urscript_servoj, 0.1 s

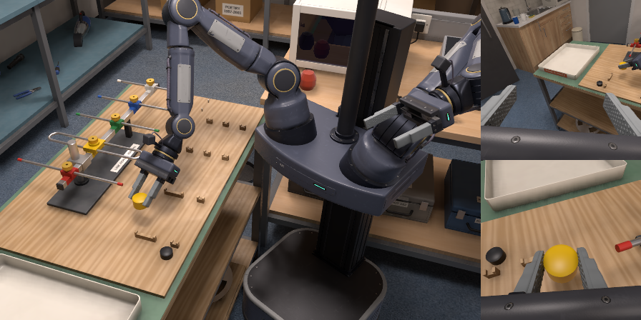R joints 32 42 22 116 0 -29 138, 571 -246 99, 81 13 -58, 17 -99 0, 40. L joints 2 -49 -18 133 32 46 91, 295 256 422, 84 -44 -31, -52 -81 -27, 110. Torso joints 551. Base. Camera 1077 577 972, -58 -53 -62, -68 73 1
servoj([0.5640, 0.7296, 0.3756, 2.0331, -0.0069, -0.5040, 2.4029]) # right
rq_move(163) # right
servoj([0.0320, -0.8524, -0.3105, 2.3132, 0.5655, 0.7995, 1.5933]) # left
rq_move(0) # left
set_torso([0.551])
set_base([0.000, 0.000, 0.0000])

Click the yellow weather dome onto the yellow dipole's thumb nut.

servoj([0.5234, 0.5630, 0.3630, 2.0645, 0.1135, -0.4143, 2.4039]) # right
rq_move(185) # right
servoj([0.0324, -0.8528, -0.3099, 2.3128, 0.5653, 0.8004, 1.5942]) # left
set_base([0.000, 0.000, 0.0003])
